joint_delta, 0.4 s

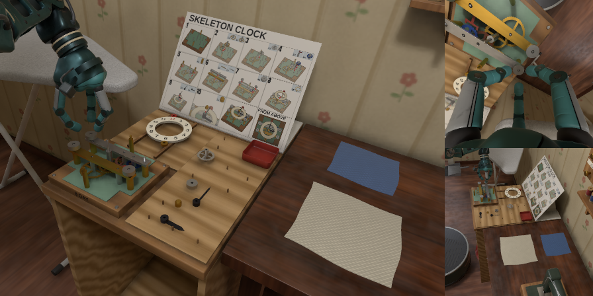R joints -53 24 64 -36 -105 -67, 369 279 866, 0 0 -100, -44 90 0, 31, tips 0 -24 153, 20 12 153, -20 12 152. Torso joints 807. Base. Camera 169 -356 1263, 56 59 -58, 76 -64 9

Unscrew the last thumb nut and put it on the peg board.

R517558366569469689499t500501500i499500500m500500500 B500500500
